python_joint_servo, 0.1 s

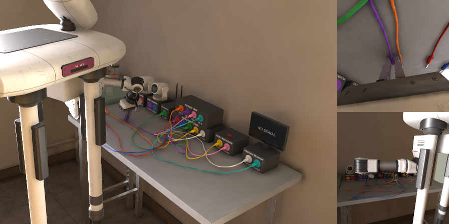R joints -64 90 99 112 -68 -93 -121, 719 149 872, 11 36 -93, -95 30 1, 11. Torso joints 660. Base. Camera -817 -965 1729, 80 45 -40, 51 -86 6
arm.servo_j([-1.117, 1.567, 1.727, 1.946, -1.180, -1.631, -2.111])
arm.gripper.move(0.011)
torso.move(0.660)
base.move(0.000, 0.000, 0.000)

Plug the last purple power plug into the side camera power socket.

arm.servo_j([-1.144, 1.594, 1.699, 1.982, -1.187, -1.602, -1.979])
arm.gripper.move(0.000)
